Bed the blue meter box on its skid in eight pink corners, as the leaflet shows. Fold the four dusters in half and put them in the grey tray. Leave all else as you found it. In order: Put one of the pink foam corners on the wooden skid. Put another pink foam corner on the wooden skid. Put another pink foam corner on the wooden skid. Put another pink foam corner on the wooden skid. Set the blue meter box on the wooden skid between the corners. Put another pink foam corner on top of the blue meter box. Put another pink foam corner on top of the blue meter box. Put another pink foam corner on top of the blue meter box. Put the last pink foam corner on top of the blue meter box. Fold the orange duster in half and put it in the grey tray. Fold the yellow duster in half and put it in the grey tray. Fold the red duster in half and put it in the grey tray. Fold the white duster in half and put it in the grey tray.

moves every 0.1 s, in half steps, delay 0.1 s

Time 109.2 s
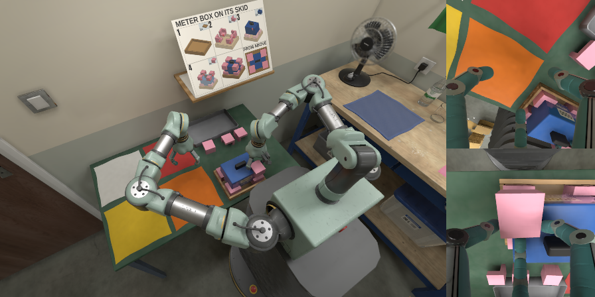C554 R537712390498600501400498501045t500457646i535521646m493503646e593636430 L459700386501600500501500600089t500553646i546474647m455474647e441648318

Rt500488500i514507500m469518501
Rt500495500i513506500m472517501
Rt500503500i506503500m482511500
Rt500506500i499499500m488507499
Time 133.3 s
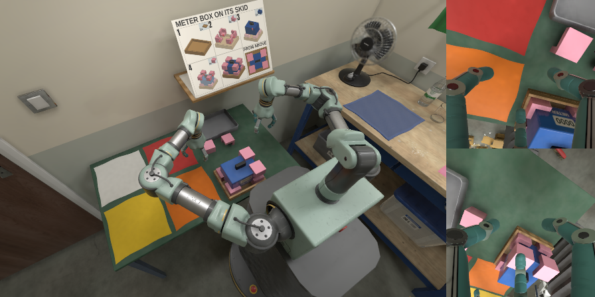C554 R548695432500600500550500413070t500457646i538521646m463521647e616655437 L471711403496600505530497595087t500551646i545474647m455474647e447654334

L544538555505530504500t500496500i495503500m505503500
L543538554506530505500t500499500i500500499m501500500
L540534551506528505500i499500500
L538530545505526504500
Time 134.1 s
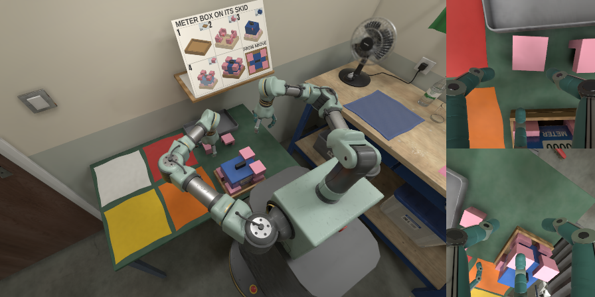C554 R548695432500600500550500413070t500457646i538521646m463521647e616655437 L483723420493599511558495581084t500550646i544474647m457475647e457660349

L510506507502506501500
hold
L501498498
hold
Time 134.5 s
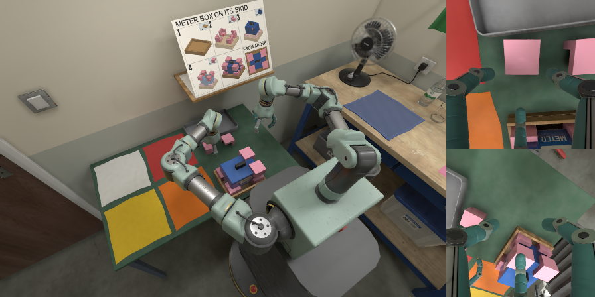C554 R548695432500600500550500413070t500457646i538521646m463521647e616655437 L484724421493599512560495580084t500550646i544474647m457475647e458660350

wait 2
L500502500498498499500
L498506504495498497500
L499514506492500494500
L497516510490500493500
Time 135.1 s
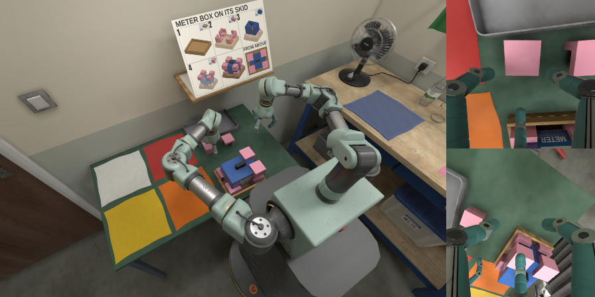C554 R548695432500600500550500413070t500457646i538521646m463521647e616655437 L484725422494599509559496580084t500550646i544474647m457475647e459661351

L499520511490500493500
L497520510489500495500
L499526506491500496500
L498528504493500496500
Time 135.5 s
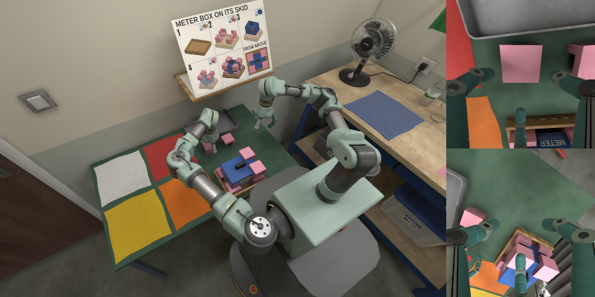C554 R548695432500600500550500413070t500457646i538521646m463521647e616655437 L483729424498600503559499581084t500550646i544474647m457475647e463663355

L500526500
L501516498496500498500
L499508497
hold
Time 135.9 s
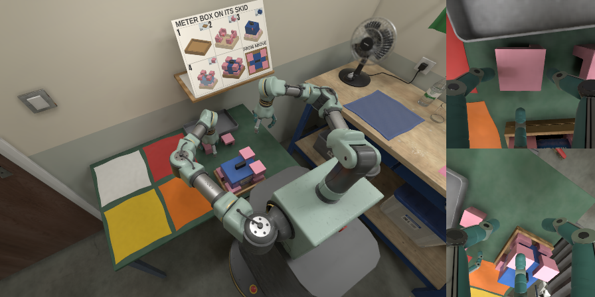C554 R548695432500600500550500413070t500457646i538521646m463521647e616655437 L483733424500600500559500581084t500550646i544474647m457475647e464665356

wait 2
Lt500496500i497502500m503502500
Lt500495500i496503500m504503500
Lt500495500
Lt500495500i496503500m504503500
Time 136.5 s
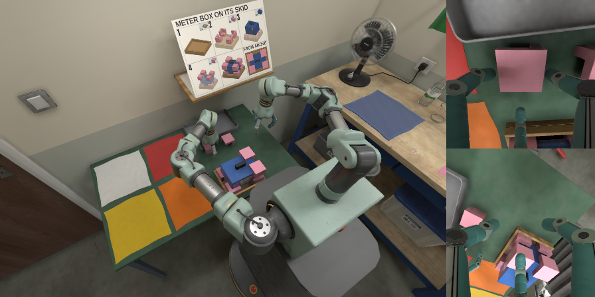C554 R548695432500600500550500413070t500457646i538521646m463521647e616655437 L483734424500600500559500581078t500546646i541476647m459477647e464665356

Lt500495500i496502500m504502500
Lt500495500i495502500m505502500
Lt500495500i495502500m505502500
Lt500501500i500501500m505503500
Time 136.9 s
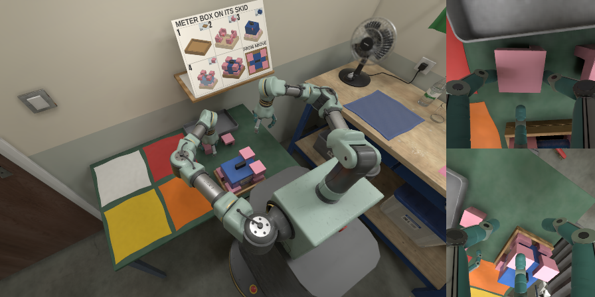C554 R548695432500600500550500413070t500457646i538521646m463521647e616655437 L483734424500600500559500581068t500541647i537478647m464479647e464665356

Lt500501500m504503500
Lm505503500
Lm505503500
Lm505503500
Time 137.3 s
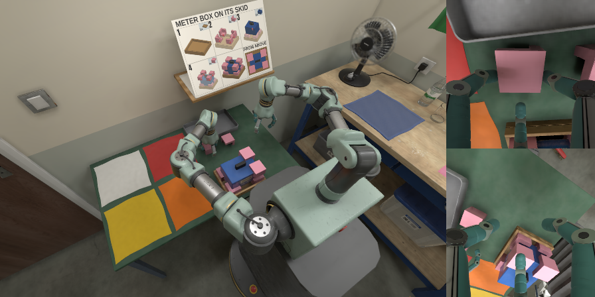C554 R548695432500600500550500413070t500457646i538521646m463521647e616655437 L483734424500600500559500581065t500542647i538478647m469482647e464665356

Lm505503500
Lm505503500
Lm505503500
Lm505503500
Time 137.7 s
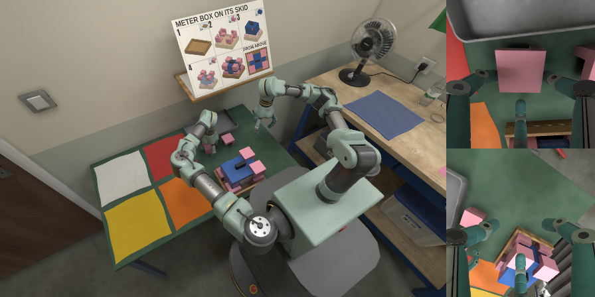C554 R548695432500600500550500413070t500457646i538521646m463521647e616655437 L483734424500600500559500581060t500542647i538478647m475486647e464665356

Lm505503500
Lm505503500
Lm505503500
Lm505503500
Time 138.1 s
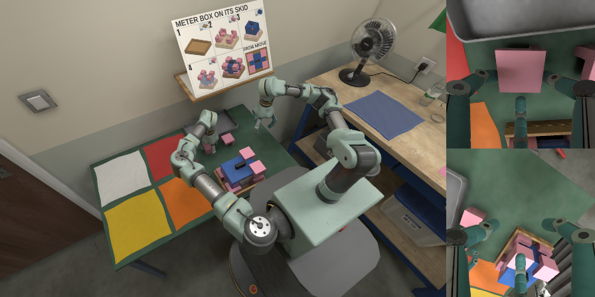C554 R548695432500600500550500413070t500457646i538521646m463521647e616655437 L483734424500600500559500581056t500542647i538478647m481489647e464665356

Lm505503500
Lm505503500
Lm505503500
Lm505503500
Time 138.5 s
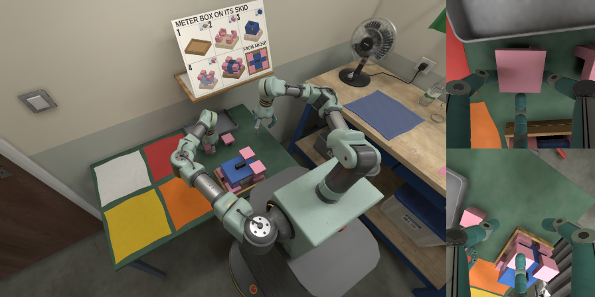C554 R548695432500600500550500413070t500457646i538521646m463521647e616655437 L483734424500600500559500581051t500542647i538478647m486492647e464665356

Lm505503500
Lm506503499
Lm506503499
Lt500499500i498501499m502501499
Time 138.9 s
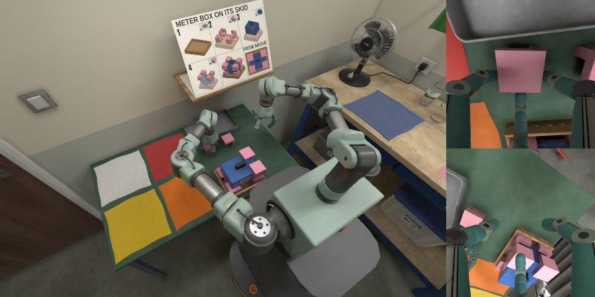C554 R548695432500600500550500413070t500457646i538521646m463521647e616655437 L483734424500600500559500581047t500542647i538478647m492496647e464665356

Lt500495499i493504499m504503497
Lm504503497
Lt500495499m505503497
Lm504502498
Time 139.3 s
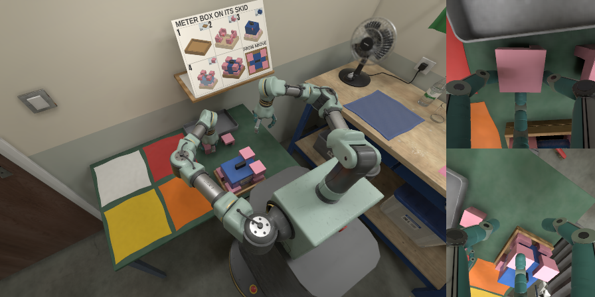C554 R548695432500600500550500413070t500457646i538521646m463521647e616655437 L483734424500600500559500581043t500541646i536479647m494497646e464665356

hold
hold
L502486492502500501500
L503474488504500502500
L504458482505500503500
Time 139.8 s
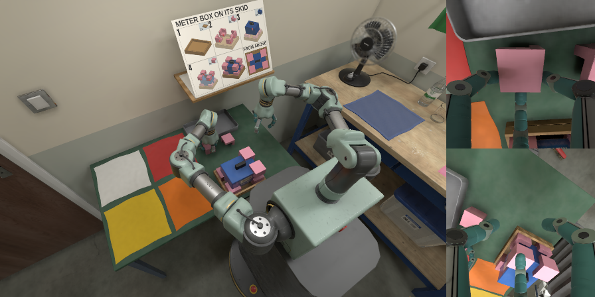C554 R548695432500600500550500413070t500457646i538521646m463521647e616655437 L483732423499600501559500581041t500540646i535480647m495497646e463664355

L504452478507504504500
L502450472505510503500
L499458470504518502500
L496468471502526501500
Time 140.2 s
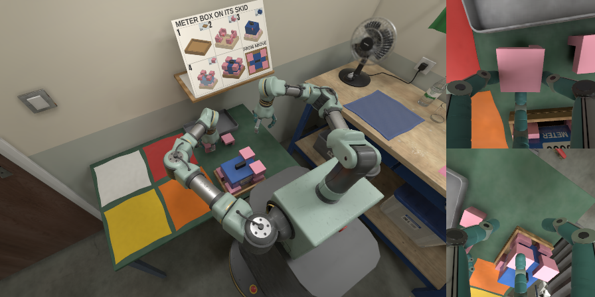C554 R548695432500600500550500413070t500457646i538521646m463521647e616655437 L484724419498600504563498577041t500540646i535480647m495497645e459659351

L496478471500532500500i496503499
L493482472498534499500
L493484472498536499500m503501499
L493486472498536499500
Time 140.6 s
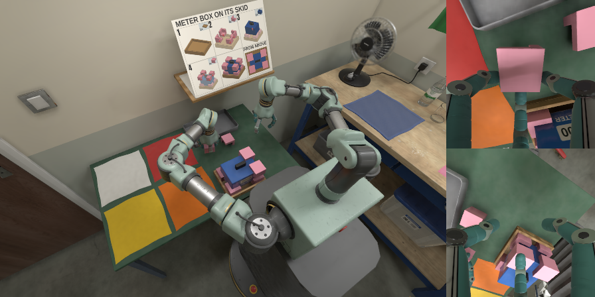C554 R548695432500600500550500413070t500457646i538521646m463521647e616655437 L482721415499600504578498563040t500540646i534480647m495498645e456656347

L495484473499536502500
L495484473499534502500m503501498
L493486472497534501500e488498483
L493486472498534499500e488498483
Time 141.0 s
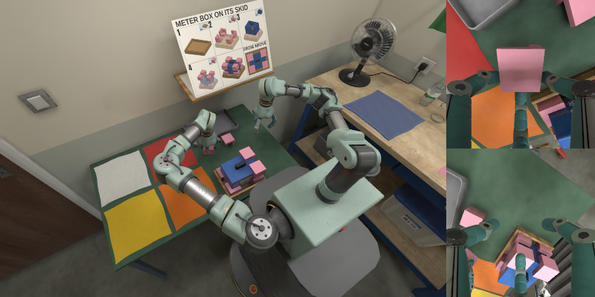C554 R548695432500600500550500413070t500457646i538521646m463521647e616655437 L481719410499600504590499544040t500539646i534480647m495498645e453654343

L493486474498534499500
L494486475500536500500
L495484473499536502500
L493484472499536502500
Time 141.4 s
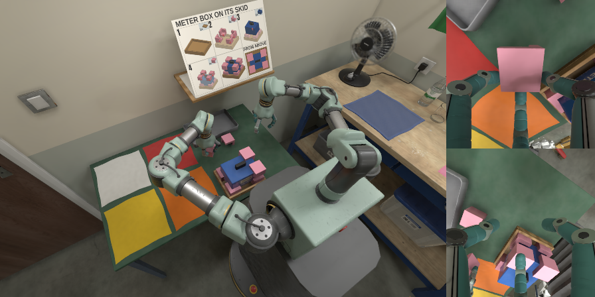C554 R548695432500600500550500413070t500457646i538521646m463521647e616655437 L480716406500600504597499523040t500539646i534480646m495498645e450652339

L493484472497534501500
L494484475498534499500
L495484473498534499500
L495486473500536500500
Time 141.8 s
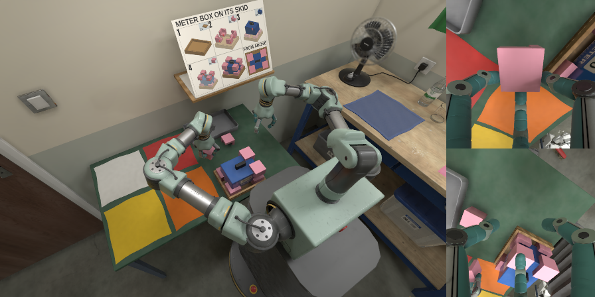C554 R548695432500600500550500413070t500457646i538521646m463521647e616655437 L479714401500600502600500501040t500539646i534480646m495498645e449649336

L493484472499536502500
L493484472497534501500
L495484473497534501500
L494484475497534501500
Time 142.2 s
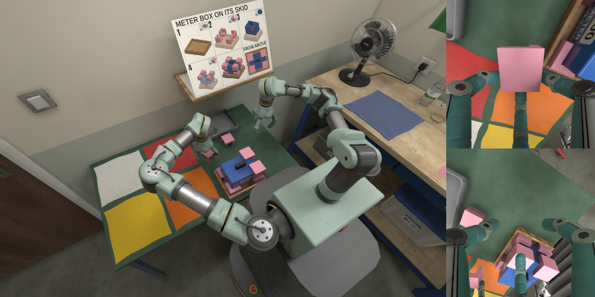C554 R548695432500600500550500413070t500457646i538521646m463521647e616655437 L477712396500600501598500479040t500539646i534480646m496498645e447646332

L494484475500534500500i496502499
L495486473500534500500m502501499
L497486470500534500500
L506488461497528501500
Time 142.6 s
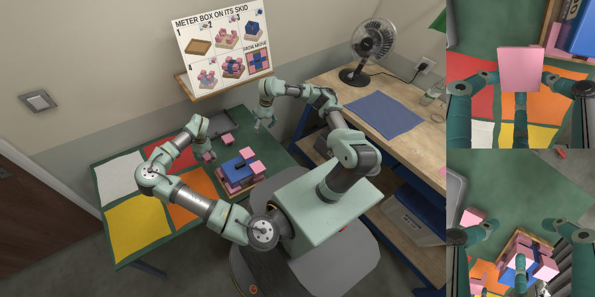C554 R548695432500600500550500413070t500457646i538521646m463521647e616655437 L476709392500600501591500458040t500539646i534480646m495498645e445644328

L516490450497522501500i497502499
L530492434
L541494424500506500500
L548496416
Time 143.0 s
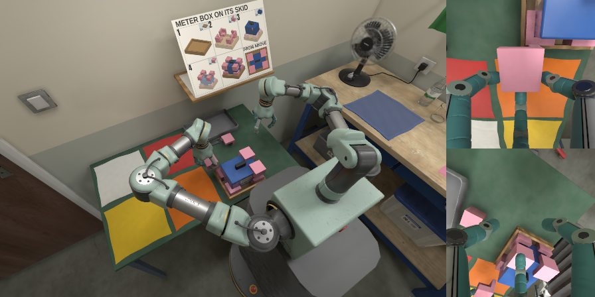C554 R548695432500600500550500413070t500457646i538521646m463521647e616655437 L481708381500600500586500449040t500539646i534480646m495498645e443642322

L551498414
L551498414
L550498415
L551498418
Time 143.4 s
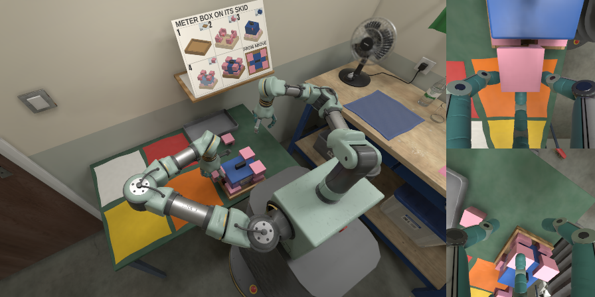C554 R548695432500600500550500413070t500457646i538521646m463521647e616655437 L489708366500600501586501449040t500539646i534480646m495498645e441643315

L552500425
L553502450
L552504481
L548506506
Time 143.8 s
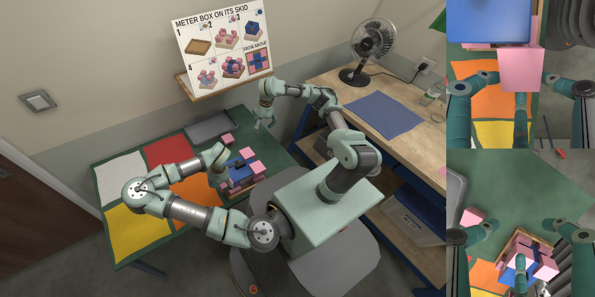C554 R548694432500600500550500413070t500457646i538521646m463521647e616656437 L499709356500600501586500449040t500539646i534480646m495498645e441644317

L544506519
L534504521
L525502517
L516500508
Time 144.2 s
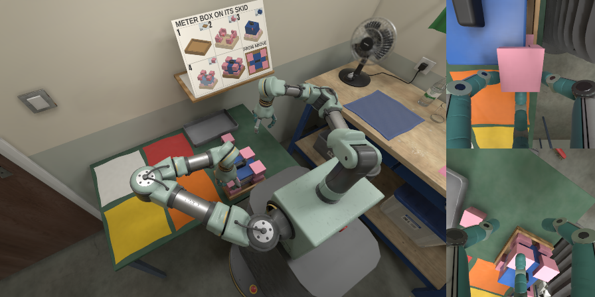C554 R548695432500600500550500413070t500457646i538521646m463521647e616656437 L505710360500600500586500449040t500539646i534480646m495498645e444645326

L508498502
hold
hold
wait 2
L502500501
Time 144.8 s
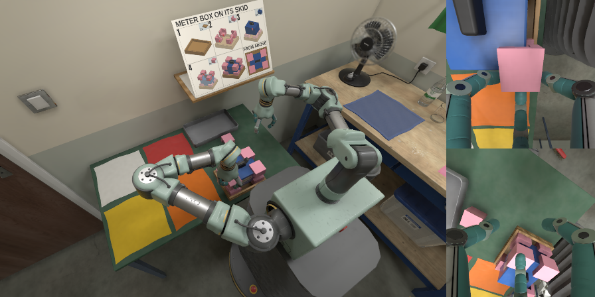C554 R548695432500600500550500413070t500457646i538521646m463521647e616655437 L506710360500600500586500449040t500539646i534480646m495498645e445645327

L503500504
L504502506
L504502506
L502502505
L502502505
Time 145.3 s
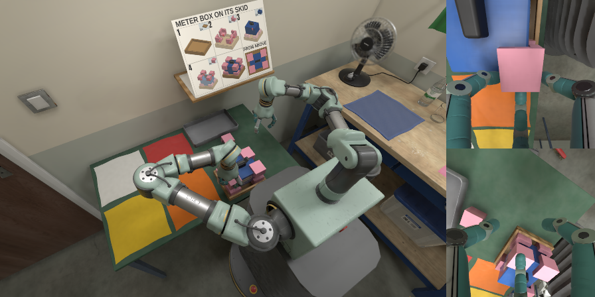C554 R548695432500600500550500413070t500457646i538521646m463521647e616655437 L506711362500600500586500449040t500539646i534480646m495498645e445645328

L502502505
L503502504t500496499i496503499m503501499
L503502504
hold
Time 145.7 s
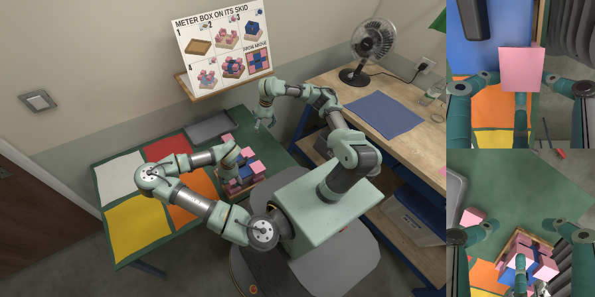C554 R548695432500600500550500413070t500457646i538521646m463521647e616655437 L506712362500600500586500449039t500539646i533481646m496498645e445646329

Li497502500
hold
hold
Lt500498500i499501500m502501500
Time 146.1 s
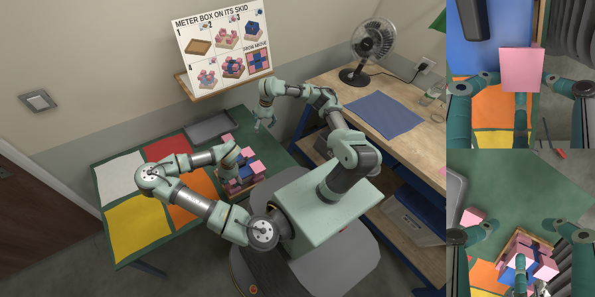C554 R548695432500600500550500413070t500457646i538521646m463521647e616656437 L506712363500600500586500449038t500539646i532481646m495498646e445646329

Lt500501500i500500499m501500500
Lt500502500i502499500m499499500
Lt500503500i503498500m497498500
Lt500504500i504498500m496498499
Lt500508500i507496500m489494500
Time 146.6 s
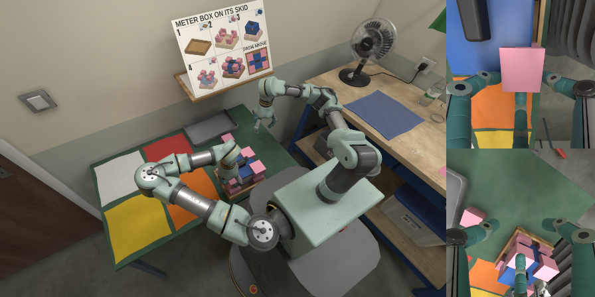C554 R548695432500600500550500413070t500457646i538521646m463521647e616656437 L506712363500600500586500449043t500542646i534480646m494497646e445646329

Lt500513500i511494500m477487500
Lt500509500i508496500m472483501
Lt500503501i503499501m475485501
Lt500497500i498501500
